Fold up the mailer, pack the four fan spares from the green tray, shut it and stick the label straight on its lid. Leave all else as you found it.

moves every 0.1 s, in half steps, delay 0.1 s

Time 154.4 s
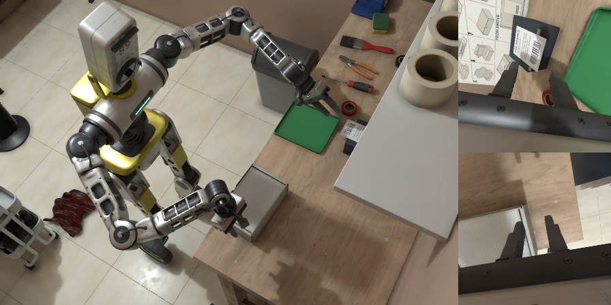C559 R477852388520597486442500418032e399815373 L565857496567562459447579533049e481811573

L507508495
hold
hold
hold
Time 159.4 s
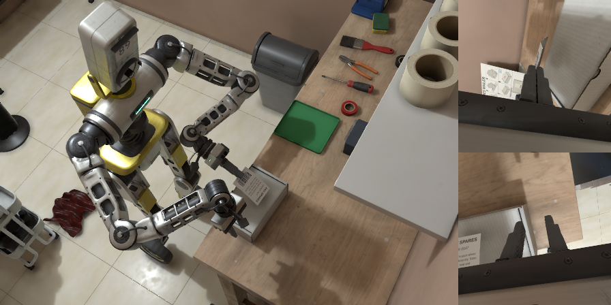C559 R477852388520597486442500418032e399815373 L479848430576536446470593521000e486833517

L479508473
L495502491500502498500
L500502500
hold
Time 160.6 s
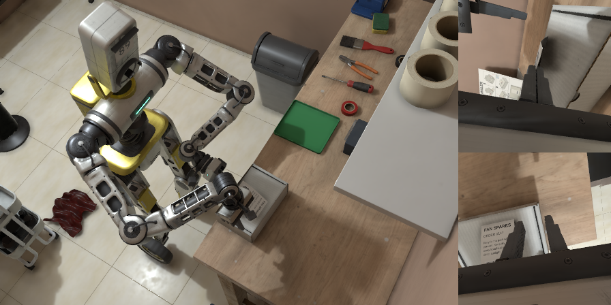C559 R484855397519597486442500418032e405817377 L478857424577532445474595519000e481838511

R542526566 L494528503495502493500
R533534555 L494528503495502493500
R525540541 L496526503495500493500e494508499
R515536526 L498514502497500496500
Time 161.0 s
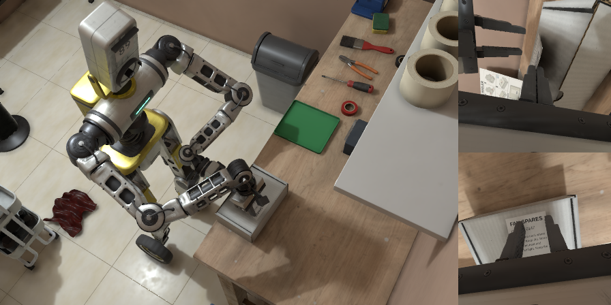C559 R492862410519597486442500419032e416819388 L477864425578526443479597515000e479842512

R508528513 L500504500
R503520504
R500518502
R500516500
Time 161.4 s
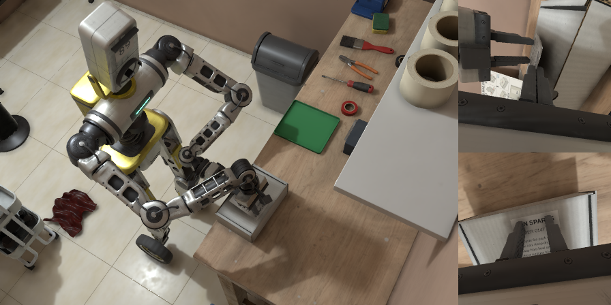C559 R494868413520597486442500418032e418822391 L477865425579524443480597514000e479842512

R500514500e498498498 L500500500500500500510
R500514498 L500500500500500500508
hold
hold
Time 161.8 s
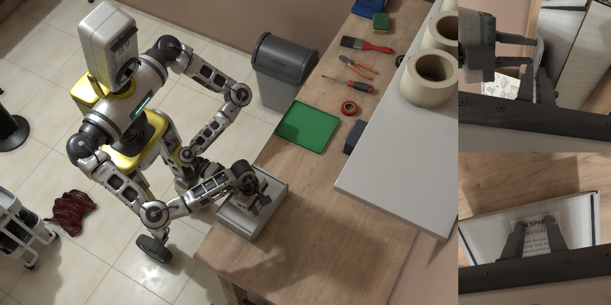C559 R494869413520597486442500418032e417822391 L477865425579524443480597514006e479842512

L500502500500500500506
hold
hold
L502500498
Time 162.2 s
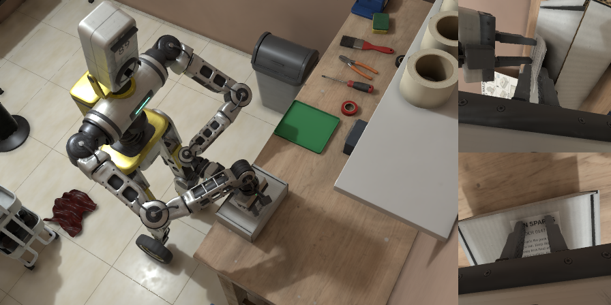C559 R494869413520597486442500418032e417822391 L476865425579524443480597514012e479842512

L500498500
L487496510
L473492521
L467490524
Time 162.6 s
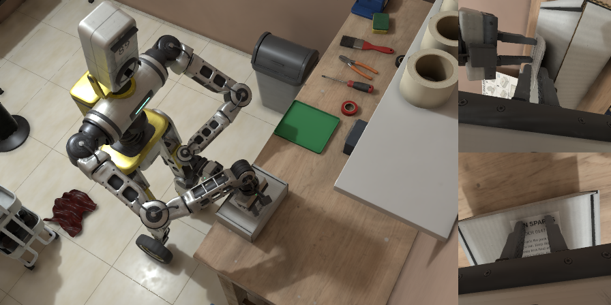C559 R494869413520597486442500418032e417822391 L474864427579524443480597514012e479842512

L469490522
L482494514
L496500503
hold
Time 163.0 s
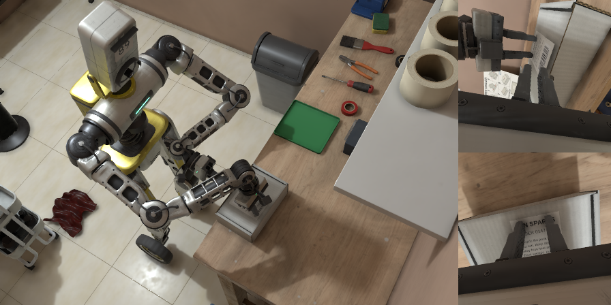C559 R494869413520597486442500418032e417822391 L468862431579524443480597514012e477844513

hold
R500496500 L510486515
R496482501 L522472535502500500508
R485478510 L539460555505500507500e537464555
R471488519 L552454569508498513525e545450576
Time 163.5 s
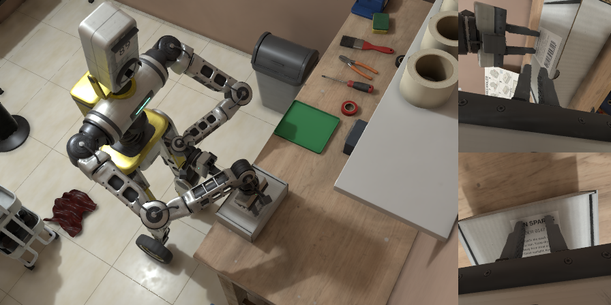C559 R494868413519597486442500418032e418821391 L471859435578525443480597515012e480843516

R467500524 L563460573514498520500e540444594
R466506526 L570466571517500524517e531436603
R478512515 L569468573521500527500e523428608
R493514505 L569470573521500529517e508424608
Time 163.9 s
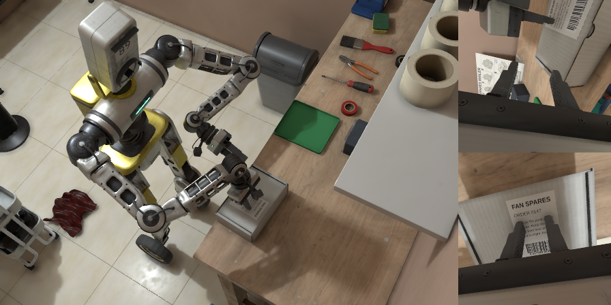C559 R487867418520597486442500418032e415823388 L484850450574541447466591524054e488830536

R500518502 L569470573521500529500e497420606
R500514502 L566470571521498527509
R498494500 L551476557515498522500
R496480501 L537484541510500517500
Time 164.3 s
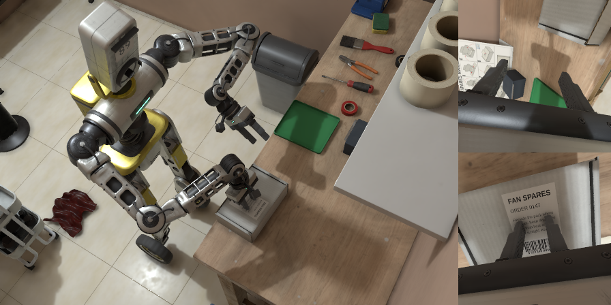C559 R486870419520597486442500418032e414824388 L499843467563564456449577537080e488813559

R485480510 L519492523507500511500
R471492521 L505498507
R465502524
R469506522
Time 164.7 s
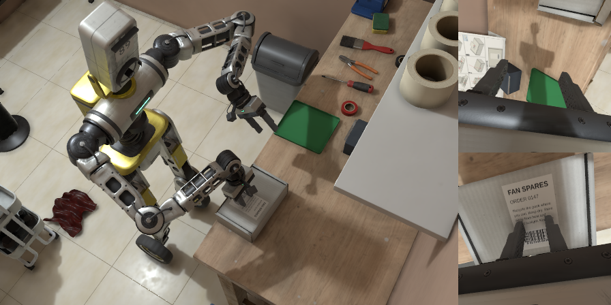C559 R482867421520597486442500418032e413824387 L504841472557571459442570541080e486809566

R482512514
R493516505
R498518500
R500516500
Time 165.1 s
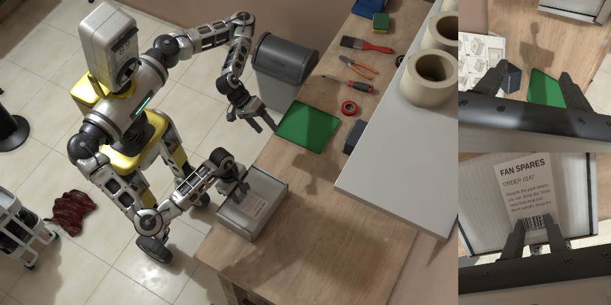C559 R478869424520597486442500418032e412827387 L504841472557571459442570541080e486809565

hold
R500508500
hold
hold
R500484500
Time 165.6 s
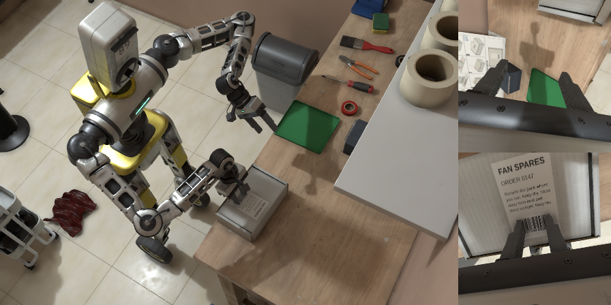C559 R478870424520597486442500418032e411827387 L504841472557571459442570541080e486809565

R498460498500500500507
R488448484
R472450466500500500513
R455450444e458472452
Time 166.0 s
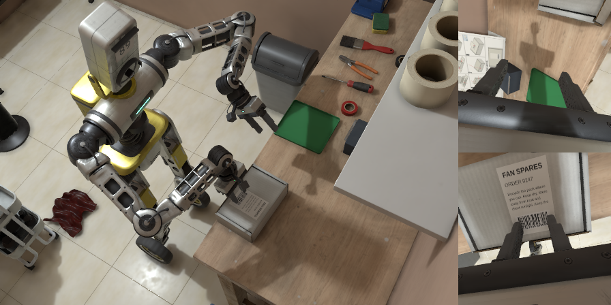C559 R476863423520597486442500418039e411824385 L505841472557571459442570541080e486809565

R439448428500500500515e437462438
R432444419e425452436
R430444416500500502515e419442441
R430444418e414450451
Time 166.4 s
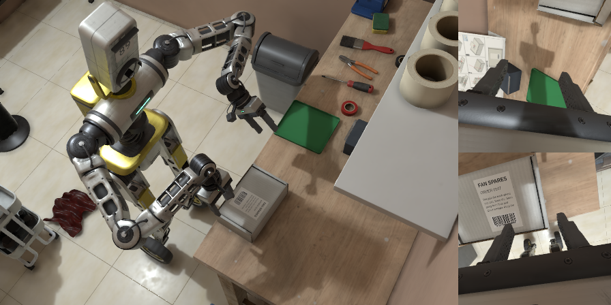C559 R464851408521597486442500418067e398817373 L504841472557571459442570541080e486809565

R433446421502500502508
R444454432
R458466450
R477484473
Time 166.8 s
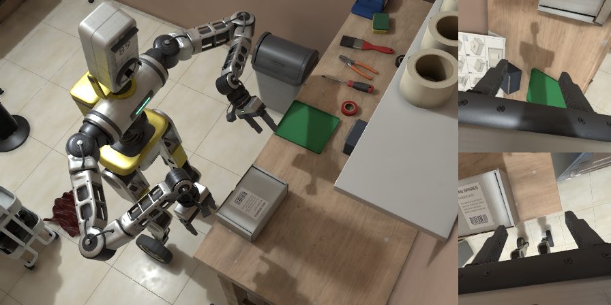C559 R450840391520597487442501418090e380808364 L504841472557571459442570541080e486809565

hold
hold
hold
R500500500
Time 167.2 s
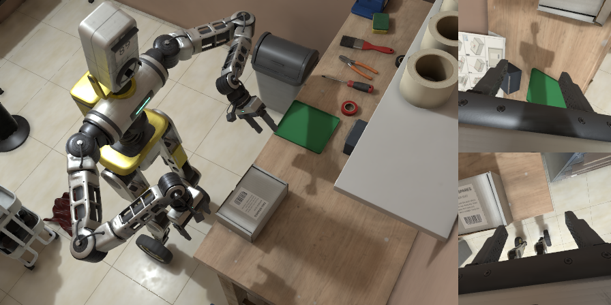C559 R447837388519597487442500418090e376807363 L504841472557571459442570541080e486809565

hold
hold
hold
hold
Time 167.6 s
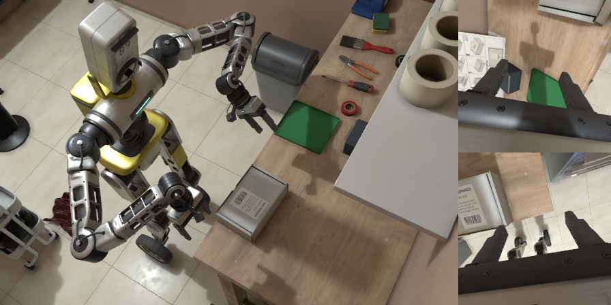C559 R447837388519597486442500418090e376807363 L504841472557571459442570541080e486809565

hold
hold
hold
hold
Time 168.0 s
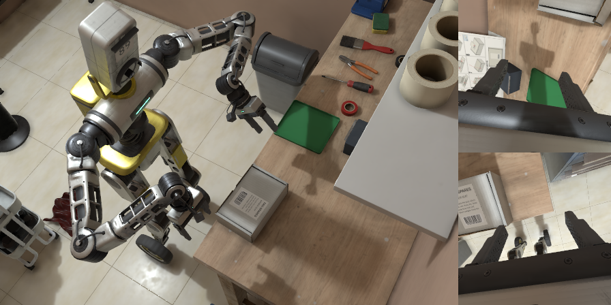C559 R447837388519597486442500418090e376807363 L504841472557571459442570541080e486809565

done
